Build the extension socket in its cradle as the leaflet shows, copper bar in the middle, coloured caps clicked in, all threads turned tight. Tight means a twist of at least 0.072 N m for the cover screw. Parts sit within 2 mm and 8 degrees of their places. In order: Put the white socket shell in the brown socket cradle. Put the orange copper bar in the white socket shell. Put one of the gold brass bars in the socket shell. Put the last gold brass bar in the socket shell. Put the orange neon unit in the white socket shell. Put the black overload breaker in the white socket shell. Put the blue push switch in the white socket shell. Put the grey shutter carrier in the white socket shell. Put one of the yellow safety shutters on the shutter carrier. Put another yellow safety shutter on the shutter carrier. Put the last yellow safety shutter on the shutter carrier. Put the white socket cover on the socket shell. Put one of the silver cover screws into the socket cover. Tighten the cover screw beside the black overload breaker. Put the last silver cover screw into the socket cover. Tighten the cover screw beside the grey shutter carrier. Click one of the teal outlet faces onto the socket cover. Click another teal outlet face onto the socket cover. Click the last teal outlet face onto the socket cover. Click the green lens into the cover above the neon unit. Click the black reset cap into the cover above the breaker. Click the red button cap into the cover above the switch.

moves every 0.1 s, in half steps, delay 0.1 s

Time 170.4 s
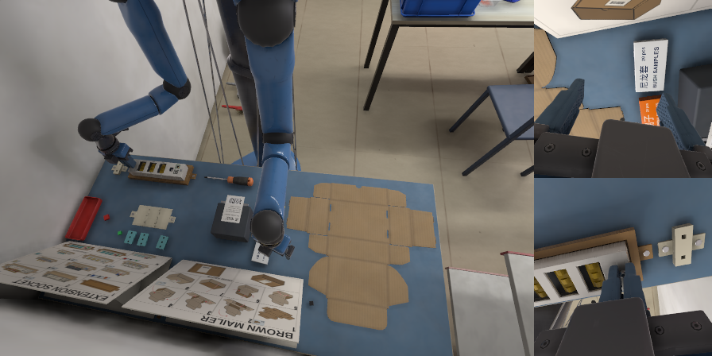C563 R339718379500600500409500542008e399669432 L483706292500600500413500550094e490669368

R502500501500618500500
R502500501499618498500
R502500501499618498500
R502500501500618500500
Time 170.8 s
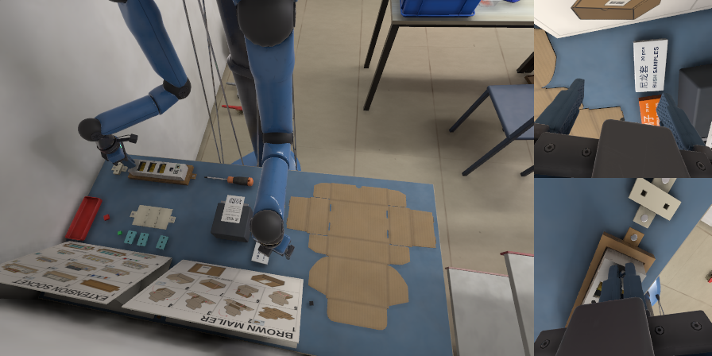C563 R339718379500600500476500597008e399669432 L483706292500600500413500550094e490669369

R502500501500620500500
R504500499499618498500
R504500499499618498500
R502500499500618500500
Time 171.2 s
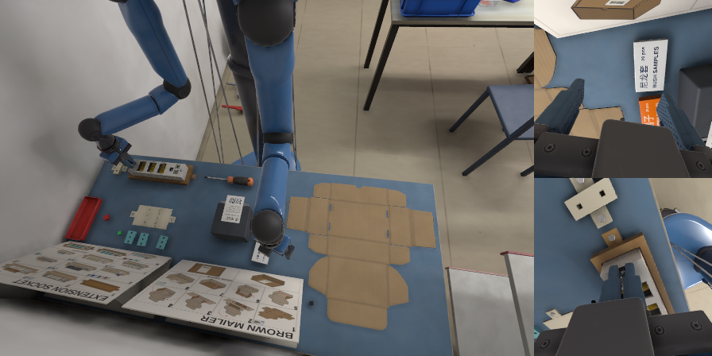C563 R339718379500600500560500580008e399669432 L483706292500600500413500550094e490669369

R502500499500620500500
R502500499500618500500
R502500499499618498500
R502500499498618501500
